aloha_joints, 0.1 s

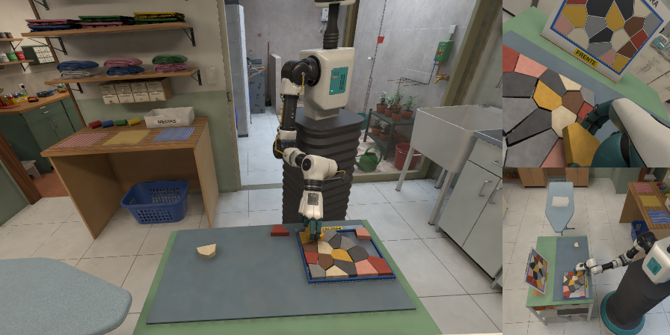R joints 2 12 103 -11 -75 38, 440 -349 76, 0 0 -100, 82 -57 0, 47, tips 15 16 124, 23 79 125, 7 77 125, -10 42 56, -22 42 51. Torso joints 454. Base. Camera 923 -736 674, -82 29 -49, 36 93 -6
[0.028, 0.203, 1.796, -0.186, -1.303, 0.656, 0.49, 0.015, 0.016, 0.124, 0.023, 0.079, 0.125, 0.007, 0.077, 0.125, -0.010, 0.042, 0.056, -0.022, 0.042, 0.051, 0.454, 0.000, 0.000, 0.000]

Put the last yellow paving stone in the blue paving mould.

[0.082, 0.138, 1.782, -0.068, -1.256, 0.344, 0.34, 0.015, 0.029, 0.122, 0.023, 0.072, 0.124, 0.006, 0.070, 0.123, -0.011, 0.042, 0.057, -0.022, 0.042, 0.051, 0.454, 0.000, 0.000, 0.000]
